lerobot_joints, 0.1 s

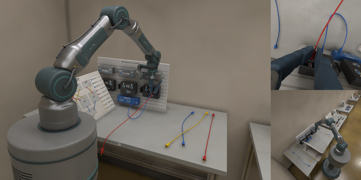R joints 15 45 85 5 42 -22, 680 -159 168, 16 2 -99, -6 100 1, 9. Torso joints 235. Base. Camera -507 -625 593, 85 43 -31, 46 -89 3
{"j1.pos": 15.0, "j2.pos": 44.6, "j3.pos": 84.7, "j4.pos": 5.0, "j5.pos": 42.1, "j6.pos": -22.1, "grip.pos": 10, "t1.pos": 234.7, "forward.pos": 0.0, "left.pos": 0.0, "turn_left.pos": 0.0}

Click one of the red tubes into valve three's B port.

{"j1.pos": 15.0, "j2.pos": 44.5, "j3.pos": 84.7, "j4.pos": 5.0, "j5.pos": 42.1, "j6.pos": -22.1, "grip.pos": 27, "t1.pos": 234.7, "forward.pos": -0.1, "left.pos": 0.0, "turn_left.pos": 0.0}
